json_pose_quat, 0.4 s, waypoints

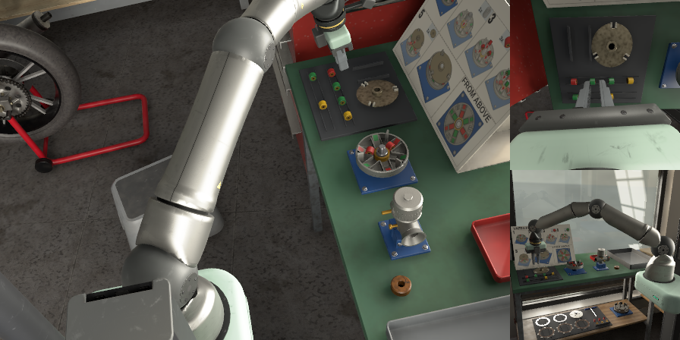R 610 -419 94, 1 -16 -99, -100 -9 0, 16. Base. Camera -432 -190 1042, 63 2 -78, -14 -98 -14
{"arm": {"position": [0.610, -0.419, 0.094], "rotation": [0.057, 0.735, -0.673, 0.059], "gripper": 0.016}, "base": [0.000, 0.000, 0.000]}

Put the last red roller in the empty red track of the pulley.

{"arm": {"position": [0.668, -0.407, 0.068], "rotation": [0.067, 0.711, -0.697, 0.069]}}
